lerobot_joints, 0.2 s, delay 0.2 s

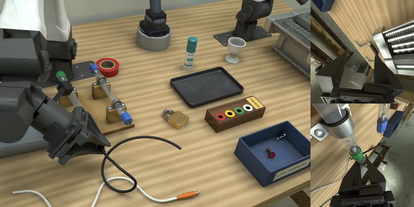R joints -27 7 125 32 39 -7, 372 -312 57, 51 62 -60, -1 70 71, 17. L joints -7 -8 106 55 85 39, 378 293 164, 47 -4 -88, -61 71 -36, 75. Camera 817 -494 595, -63 41 -66, 47 88 10
{"right_j1.pos": -26.7, "right_j2.pos": 7.4, "right_j3.pos": 124.9, "right_j4.pos": 31.7, "right_j5.pos": 38.6, "right_j6.pos": -6.5, "right_grip.pos": 23, "left_j1.pos": -6.6, "left_j2.pos": -8.4, "left_j3.pos": 106.0, "left_j4.pos": 54.5, "left_j5.pos": 84.7, "left_j6.pos": 39.1, "left_grip.pos": 100}

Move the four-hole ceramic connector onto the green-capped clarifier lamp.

{"right_j1.pos": -27.6, "right_j2.pos": 7.2, "right_j3.pos": 125.5, "right_j4.pos": 32.7, "right_j5.pos": 38.3, "right_j6.pos": -7.9, "right_grip.pos": 10, "left_j1.pos": -6.6, "left_j2.pos": -8.4, "left_j3.pos": 106.0, "left_j4.pos": 54.5, "left_j5.pos": 84.7, "left_j6.pos": 39.1, "left_grip.pos": 100}
